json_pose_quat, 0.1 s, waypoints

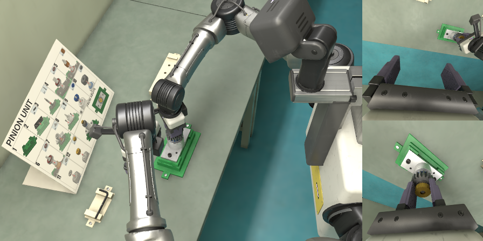R 462 -235 146, 0 0 -100, 50 -87 0, 31. L 492 6 399, 4 -8 -100, -29 -96 6, 94. Base. Camera 319 497 1285, 9 -55 -83, -100 -6 -6
{"right": {"position": [0.462, -0.235, 0.146], "rotation": [0.001, 0.966, 0.257, 0.000], "gripper": 0.031}, "left": {"position": [0.492, 0.006, 0.399], "rotation": [0.035, 0.989, -0.144, 0.026], "gripper": 0.094}, "base": [0.000, 0.000, 0.000]}

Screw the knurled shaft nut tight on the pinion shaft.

{"right": {"rotation": [0.002, 0.965, 0.264, 0.000], "gripper": 0.000}, "left": {"position": [0.491, 0.006, 0.398]}}
